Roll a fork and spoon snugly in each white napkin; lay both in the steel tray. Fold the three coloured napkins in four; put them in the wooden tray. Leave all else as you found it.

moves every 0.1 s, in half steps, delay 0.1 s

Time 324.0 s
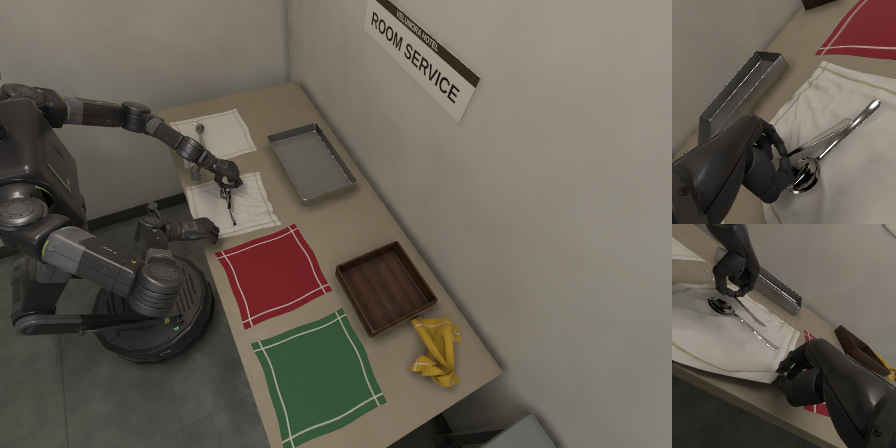C556 R412762412519596519587474542000t517549620i523559626m503553624r487551622l472553609e415689329 L422761465500600500402500481000t518464606i520448607m506456564r490458557l479458552e335718510

L494496456500468500500
L492498457500472500500
L494500462500482500500
L495500468
L496498476
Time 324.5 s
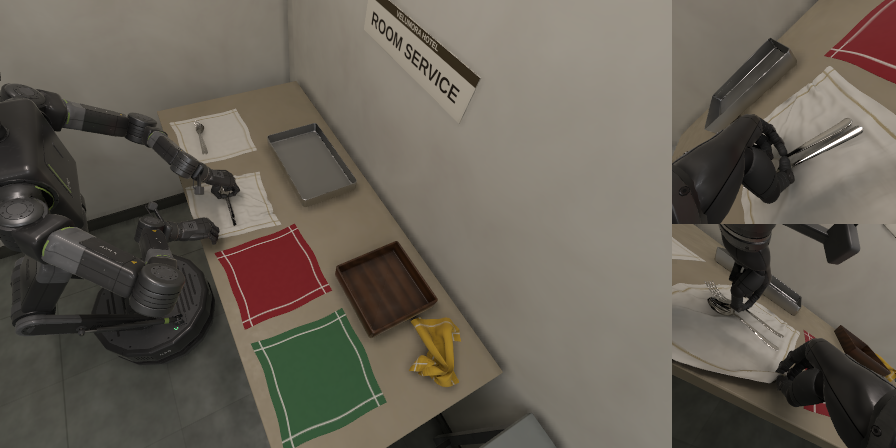C556 R412762412519596519587474542000t517549620i523559626m503553624r487551622l472553609e415689329 L422761454500600500409500459000t518464606i520448607m506456564r490458557l479458552e341722499

L494498485
L496504493
L497510497
L498512499
L498512501
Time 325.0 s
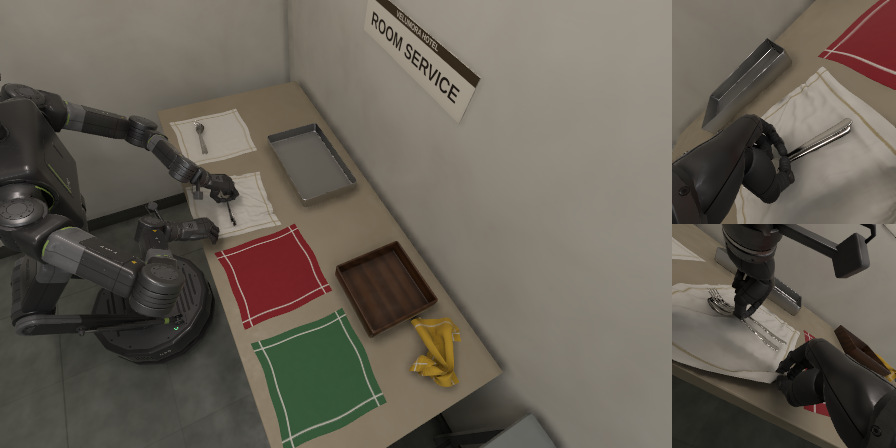C556 R412762412519596519587474542000t517549620i523559626m503553624r487551622l472553609e415689329 L421762450500600500409500459000t518464606i520448607m506456564r490458557l479458552e342723497

L499508502
L499504502
hold
L496500501
hold
